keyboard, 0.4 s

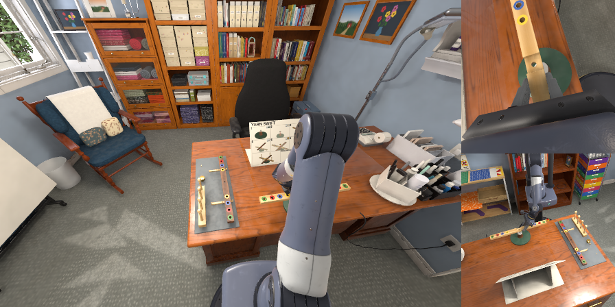R 341 664 436, 57 81 10, 17 0 -99, 34. Base. Camera 1544, 0 67 74, 100 0 0

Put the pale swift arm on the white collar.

> d1 f11 s6 x34
